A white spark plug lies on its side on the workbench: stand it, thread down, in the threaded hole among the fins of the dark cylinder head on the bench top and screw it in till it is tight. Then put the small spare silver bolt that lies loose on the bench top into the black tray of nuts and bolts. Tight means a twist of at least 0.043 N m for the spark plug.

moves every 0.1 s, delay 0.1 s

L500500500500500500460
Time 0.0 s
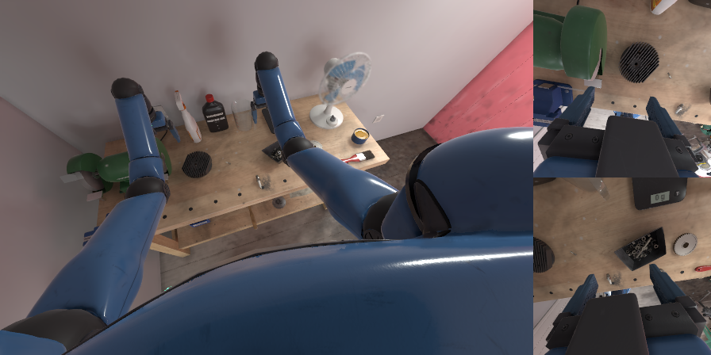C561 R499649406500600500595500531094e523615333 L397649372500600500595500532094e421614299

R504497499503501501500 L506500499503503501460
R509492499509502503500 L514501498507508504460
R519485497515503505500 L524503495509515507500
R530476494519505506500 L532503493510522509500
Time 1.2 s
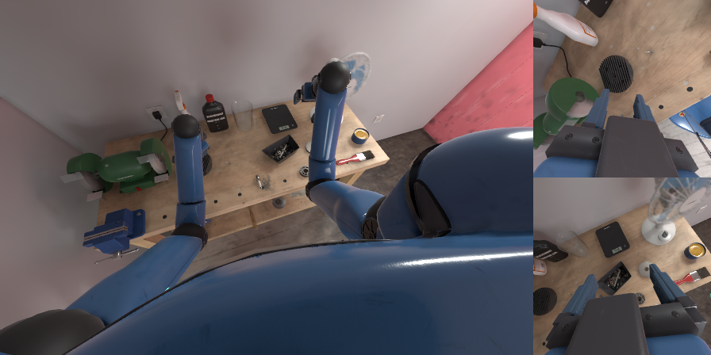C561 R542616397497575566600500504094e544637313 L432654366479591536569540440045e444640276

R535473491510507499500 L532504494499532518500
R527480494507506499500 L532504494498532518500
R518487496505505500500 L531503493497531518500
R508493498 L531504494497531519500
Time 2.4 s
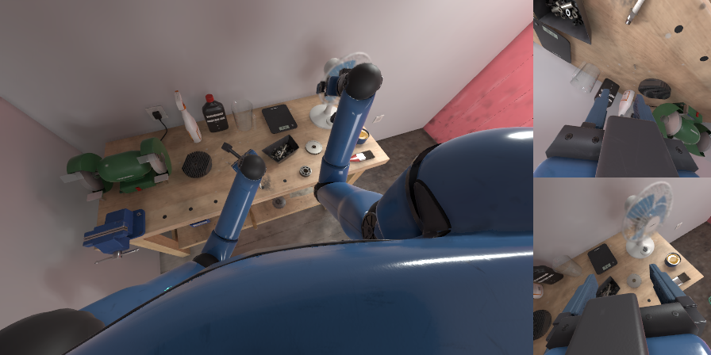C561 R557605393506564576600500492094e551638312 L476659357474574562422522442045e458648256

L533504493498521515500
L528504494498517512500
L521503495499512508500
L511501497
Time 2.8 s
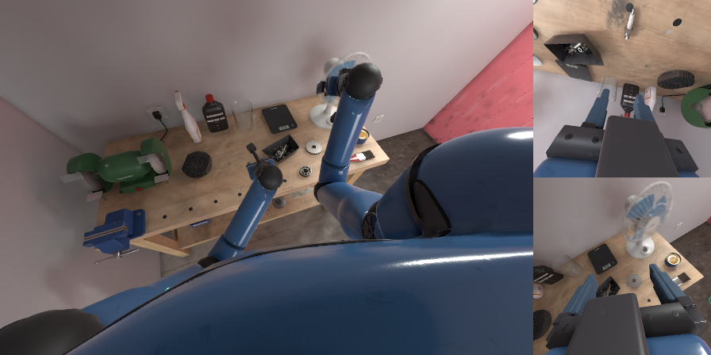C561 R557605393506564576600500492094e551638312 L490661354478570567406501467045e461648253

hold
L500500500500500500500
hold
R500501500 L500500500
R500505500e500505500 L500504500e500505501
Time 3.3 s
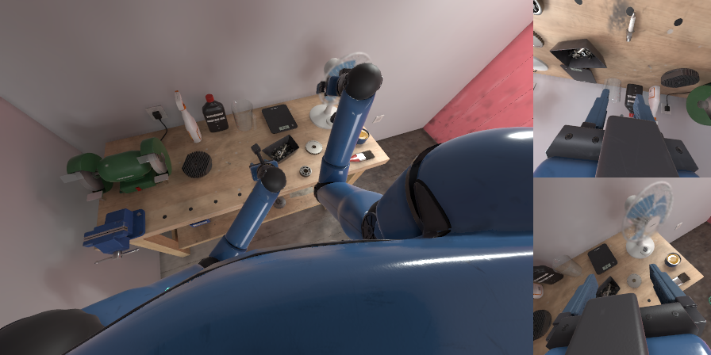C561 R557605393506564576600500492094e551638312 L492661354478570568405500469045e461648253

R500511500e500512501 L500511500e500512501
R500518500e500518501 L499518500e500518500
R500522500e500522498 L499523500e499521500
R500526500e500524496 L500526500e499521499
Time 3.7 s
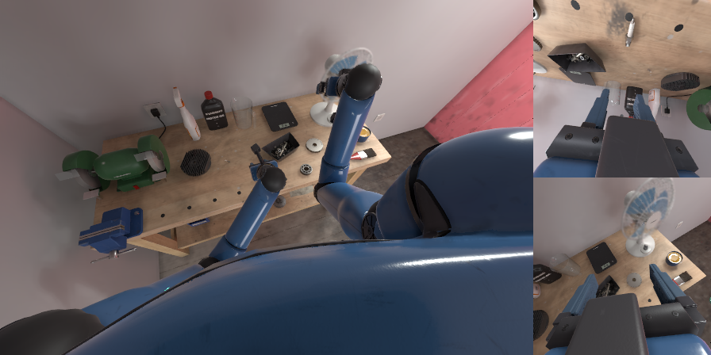C561 R557609397506564576600500491094e550641316 L491665358479570568405500470045e460651257

R500524500e500523496 L500524500e500521499
R500521499e500521499 L500521499e500520500
R500519499e500520500 L500520499e500520500
R500519500e500520500 L500520500e500520501
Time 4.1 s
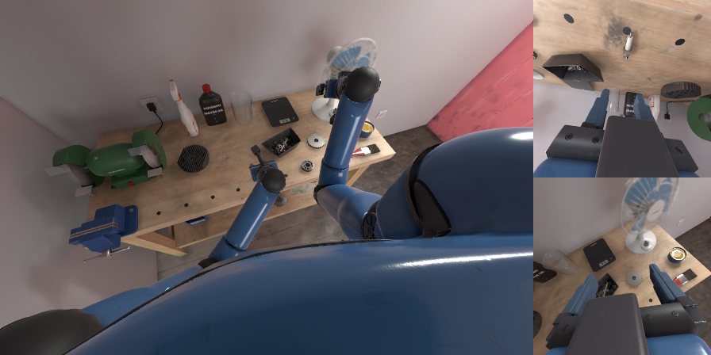C561 R562606393505564576600500493094e556638310 L497662353478570568405500469045e467647251

R500519500e500520500 L500519500e500520501
R500519500e500520501 L500518500e500520501
R500519500e500520501 L500519500e500520501
R500520500e500520500 L500520500e500520500
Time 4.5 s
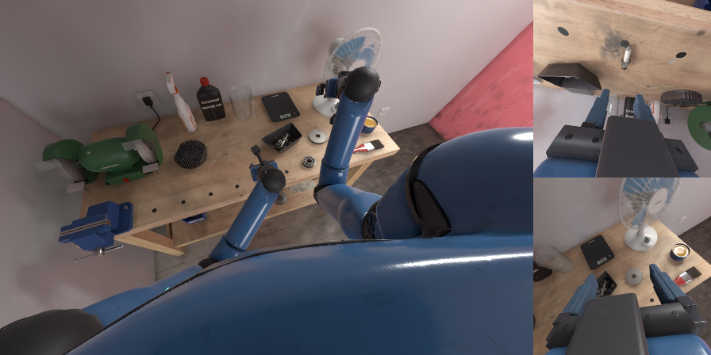C561 R555605388506564576600500491094e548636306 L489661349479570568405500470045e457646248

R500519500e500520501 L500519500e500520500
R500517499e500519502 L500518499e501520501
R500514499e500517505 L500514500e501520502
R500508500e500510505 L500508500e501513502
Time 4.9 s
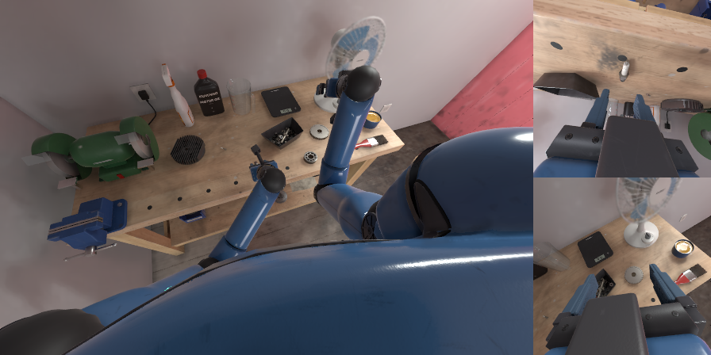C562 R558607395505564576600500494094e553639313 L493663354477570567405500468045e464648253

L500502500
hold
R500500499
hold
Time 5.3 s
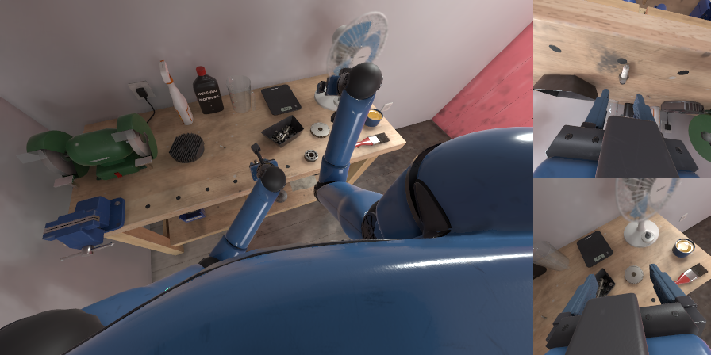C561 R556603394506564576600500492094e550637314 L490660355479570568405500470045e460647254

hold
L499511502500500500487
L499522505
L498526505499499500500
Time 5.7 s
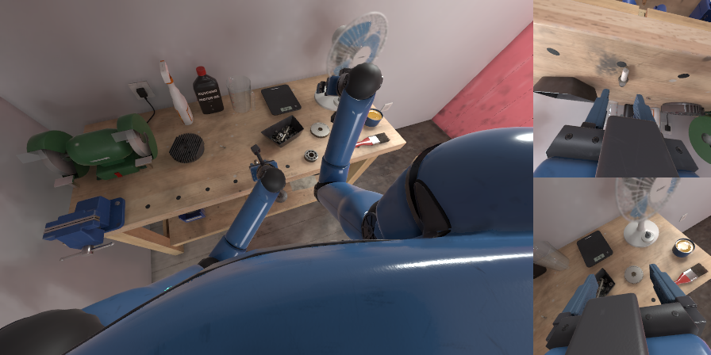C561 R556604395506564576600500492094e550637314 L490663356478570568405500470045e460647254

L498524505
L499519504
L499513502
L499506501
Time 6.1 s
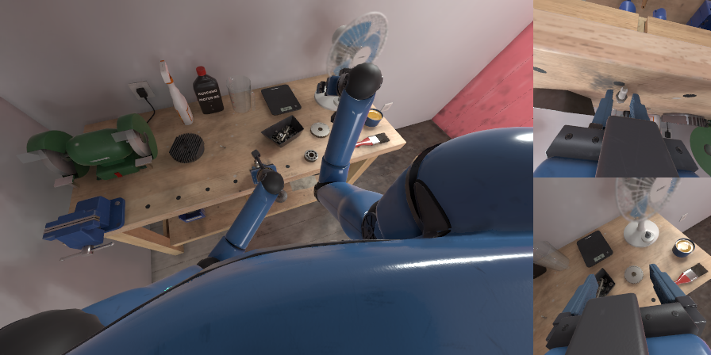C561 R556604395506564576600500492094e550637314 L490672358478571567405500469032e459647254

L500502500
hold
L500500500500500500468
L500499500
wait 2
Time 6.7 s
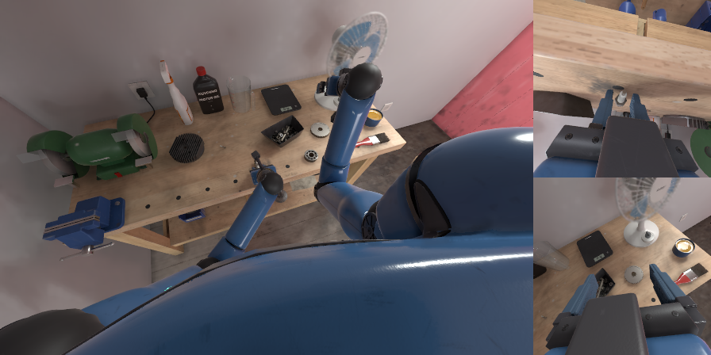C561 R556604395506564576600500492094e550637314 L490674358478571567405500469032e459647254

hold
hold
hold
hold
L497486501500499499500
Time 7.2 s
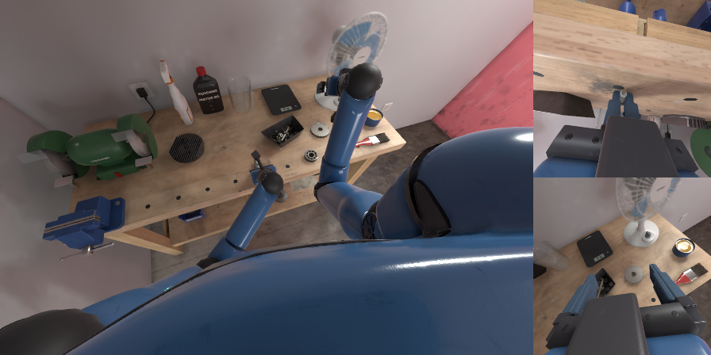C561 R556604395506564576600500492094e550637314 L490673358478571567405500469011e459647254

L492472502501497496500
L481467504501489487500
L470469507502480479500
L465474509503475474500
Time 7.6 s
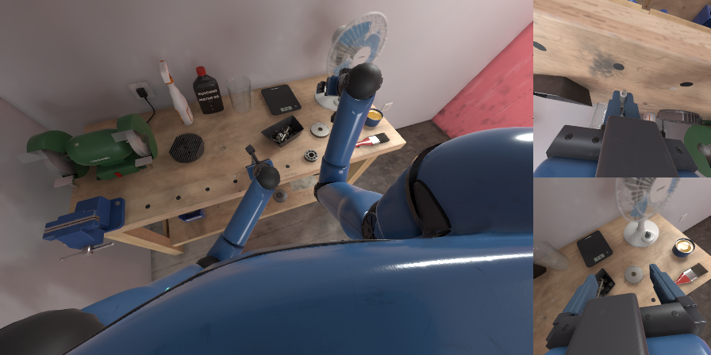C561 R556604394506564576600500492094e550637314 L485664359479572566408509462011e458647256

L464481509503474473500
L466487508503474473500
L468490508503473473500
L470492507503473473500
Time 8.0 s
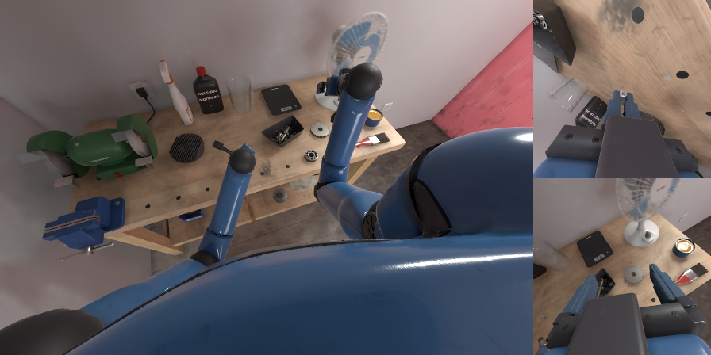C561 R556604395506564576600500492094e550637314 L470655363485577562440543433011e454646260

L471492507504473473500
L471493508504473473500
L471494508504473473500
L471495508505473473500
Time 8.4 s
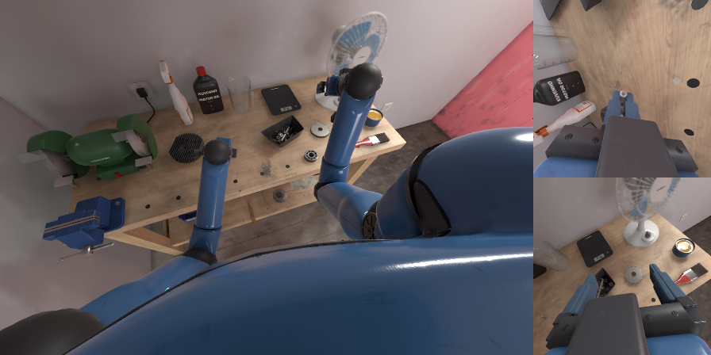C561 R556604394506564576600500492094e550637314 L457652367493578562494561421011e449646263

L471495508505473473500
L470494508505474473500
L469494509505474473500
L468495509505474472500
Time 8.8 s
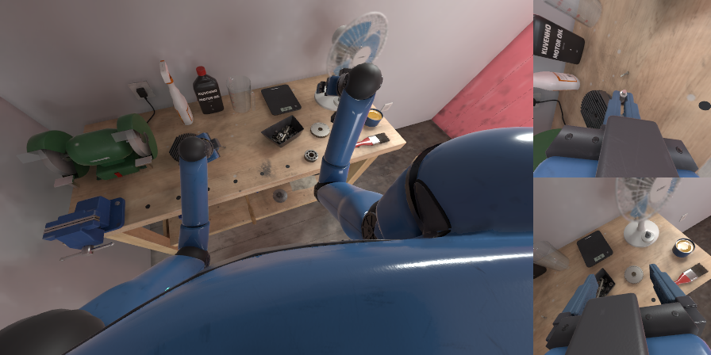C561 R556604394506564576600500492094e550637314 L444650370499576565550557434011e444646263

L467495510505474472500
L463495511506475472500
L460495511506475472500
L458498511506477474500
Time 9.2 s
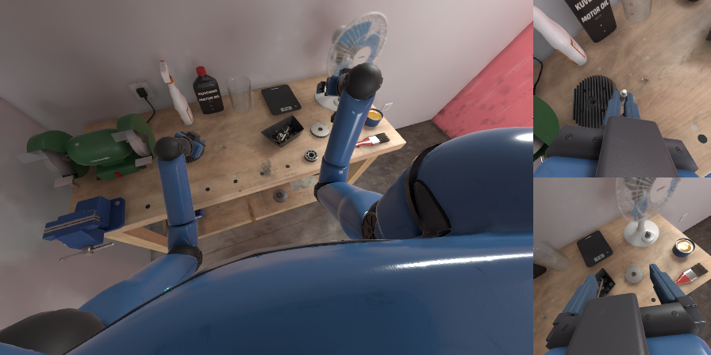C561 R556604395506564576600500492094e550637314 L429647375504570572589530466011e438645264

L457501512505481478500
L462506510503489487500
L470509507
L482511504501499500500
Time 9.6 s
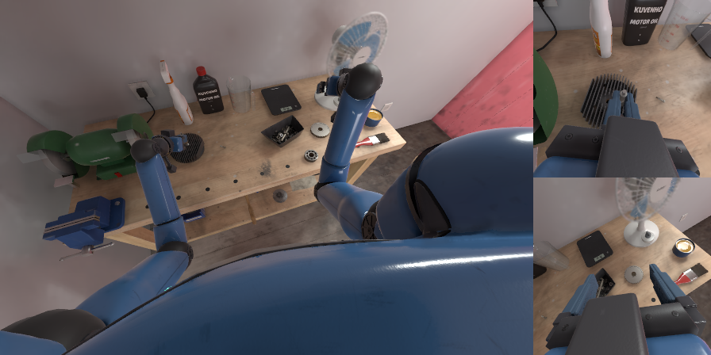C561 R556604395506564576600500492094e550637314 L411648380505563577600500493011e431644266

L492510502
L498507500500500500500
L500503499
L500502499
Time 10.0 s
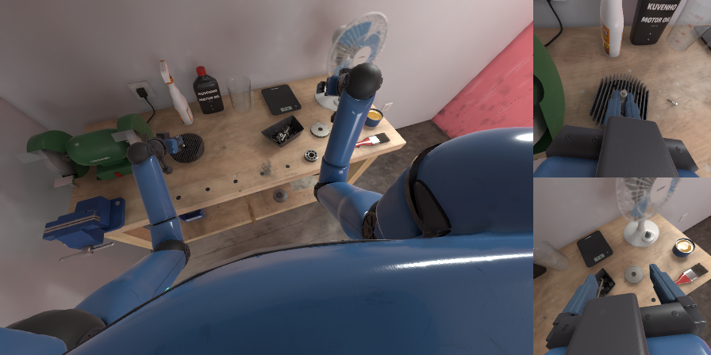C561 R557604394506564576600500492094e550637314 L406652382505563578600500494011e430644266

L500501500
hold
hold
hold
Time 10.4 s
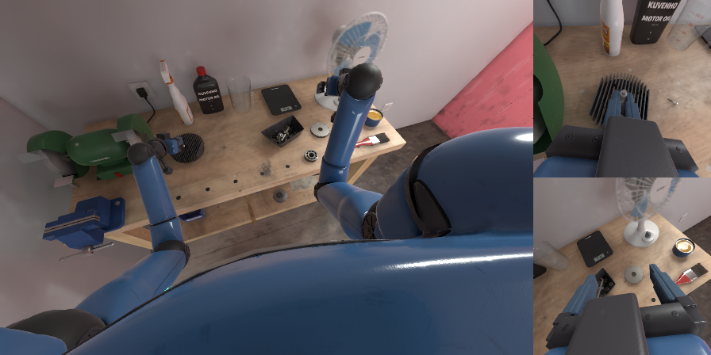C561 R556604395506564576600500492094e550637314 L406653382505563578600500494011e430644266

L500500501
L500502502
L501503503
L501503503
L500503501
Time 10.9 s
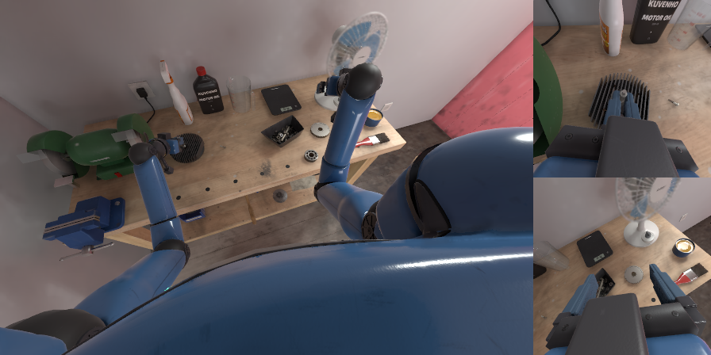C561 R556604395506564576600500492094e550637314 L406654383505563577600500494011e430644266

L500504500
L500504500
L500504500
L500504499
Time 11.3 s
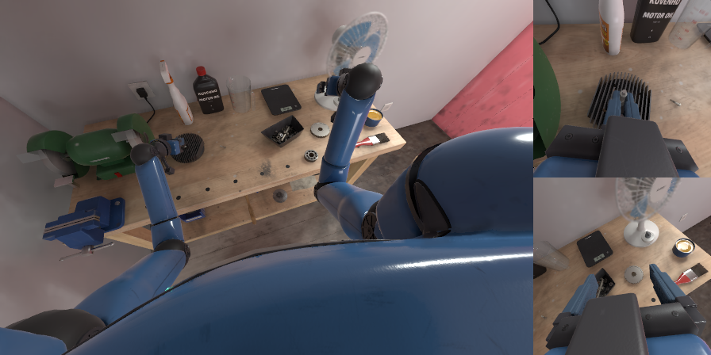C561 R556604394506564576600500492094e550637314 L406656383505563578600500494011e430644266

L500504499
L500504500
hold
L500500500
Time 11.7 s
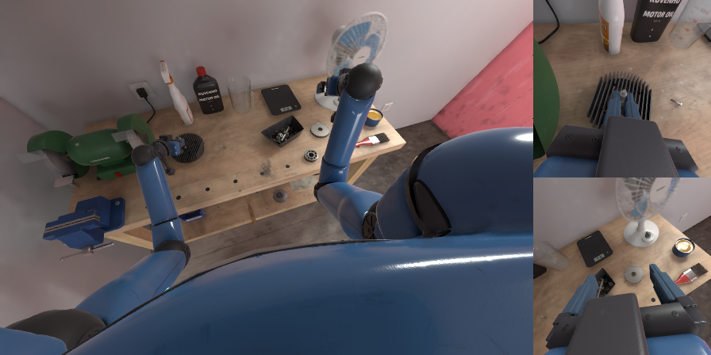C561 R556603395506564576600500492094e550637314 L406657383505562578600500494011e430644266

hold
hold
hold
hold
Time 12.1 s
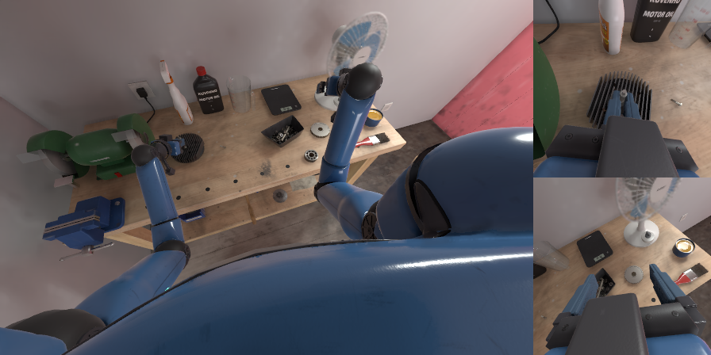C561 R556604394506564576600500492094e550637314 L406657383505563578600500494011e430644266

hold
L500500500499500499521
hold
hold
hold
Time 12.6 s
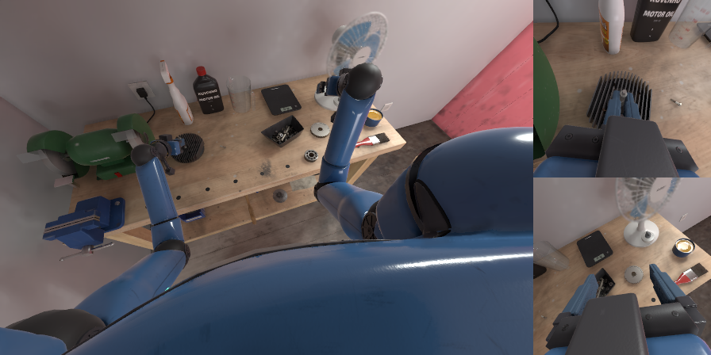C561 R556604395506564576600500492094e550637314 L406657383505563577600499494011e430644266

hold
L500500500500500500500
L500500500500499500500
L501501500496492500500
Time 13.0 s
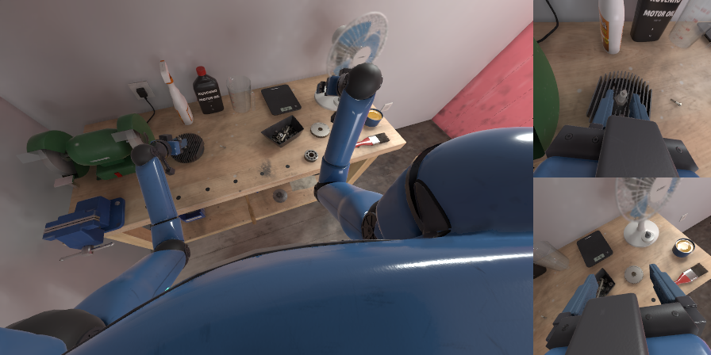C561 R556604395506564576600500492094e550637314 L406657383505563577600499494032e430644266

L501501500490483500500
L500501501485473498500
L500502501482466496500
L500502501482464494500
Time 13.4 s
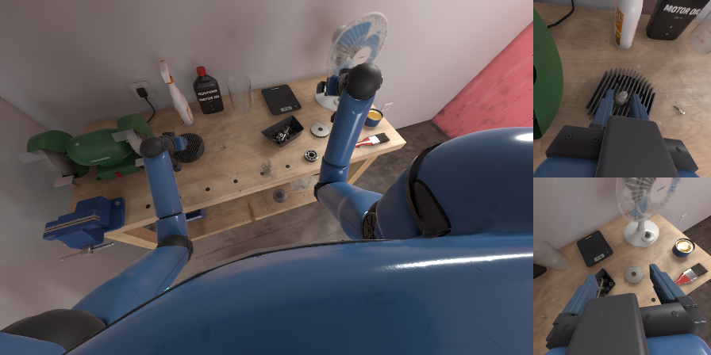C561 R557603395506564576600500492094e550637314 L406658383489573567598499518032e433642271

L500502501483463492500
L499502500484463489500
L500501499485463487500
L500500499488463485500
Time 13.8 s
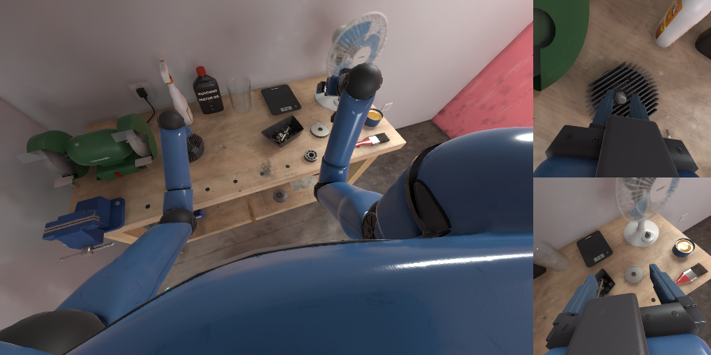C561 R556604394506564576600500492094e550637314 L406659384470589534574499567032e434631288

L500500499491463484500
L500500499494462484500
L500499500496462484500
L500499500499462485500
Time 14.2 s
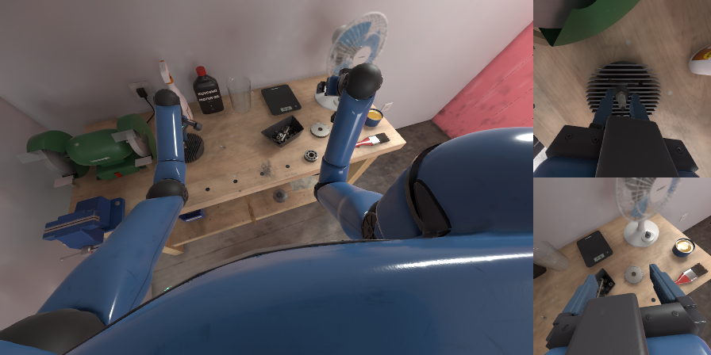C561 R556604394506564576600500492094e550637314 L406659383482598505525500597032e430615303

L500499499501461487500
L501500500501464492500
L500499500501469497500
L500499500501478499500
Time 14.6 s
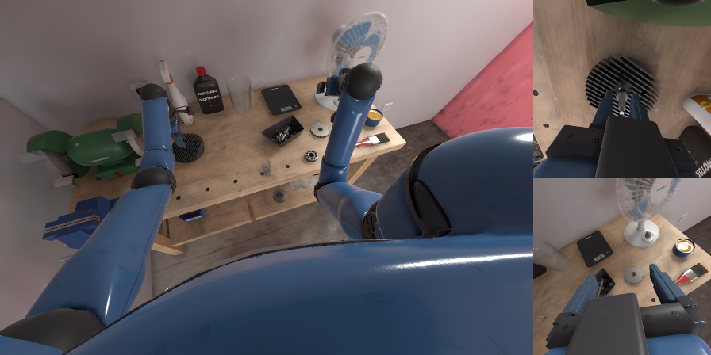C561 R556604394506564576600500492094e550637314 L406659383499600499469501595032e425608306

L500500500500486500500
L500500500500491500500
L500500500500495500500
hold
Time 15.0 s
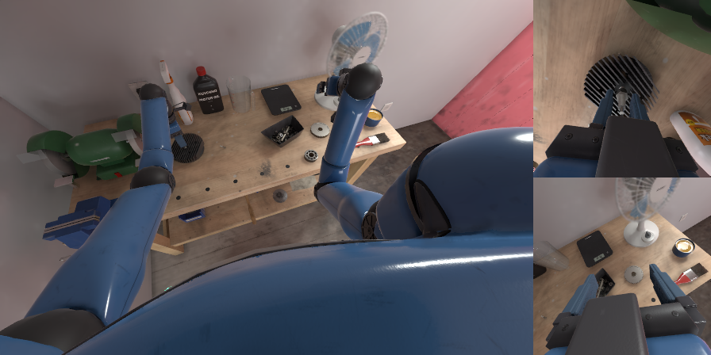C561 R556604395506564576600500492094e550637314 L406659383500600500446500584032e425608306

hold
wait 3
L500499500500500500488
L500499500500500500477
hold
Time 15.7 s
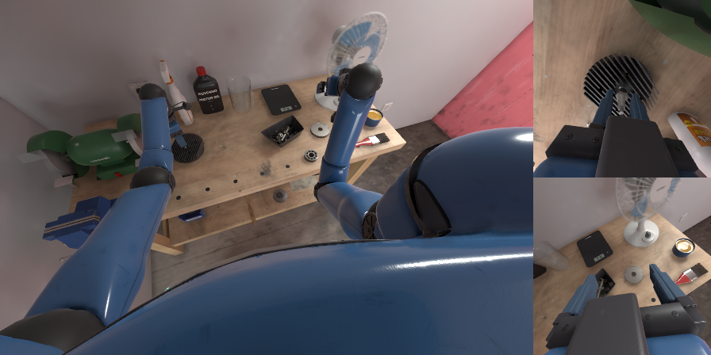C561 R556604395506564576600500492094e550637314 L406659383500600499444501583032e425608306

hold
hold
hold
hold
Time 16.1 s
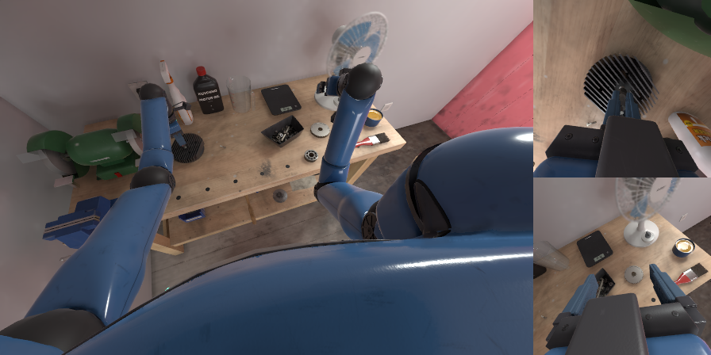C561 R556604394506564576600500492094e550637314 L406659383500600500444500583011e425608306

L500500500500503500497
L500500500500523500497
L500501500500543500497
L500501500500552500497
L500501500500554500497
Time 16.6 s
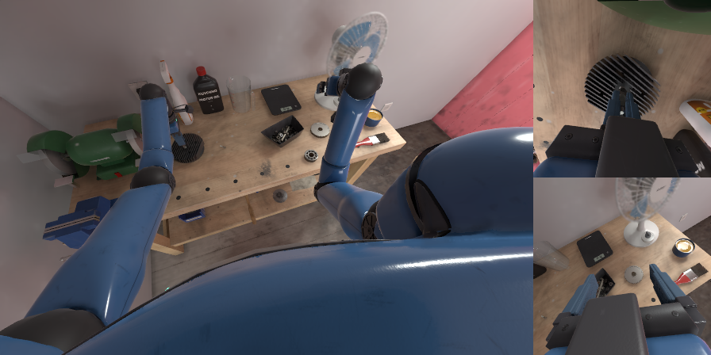C561 R556604395506564576600500492094e550637314 L406659383500600500475500597011e425608306

L500501500500554500497
L500501500500554500497
L500501500500554500497
L500501500500554500497
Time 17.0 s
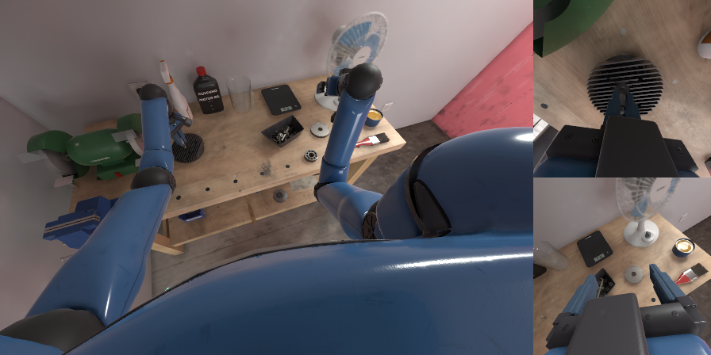C561 R556604395506564576600500492094e550637314 L406659384500600500554500584011e425609306

L500501500500555500497
L500501500500555500497
L500501500500554500497
L500501500500554500497
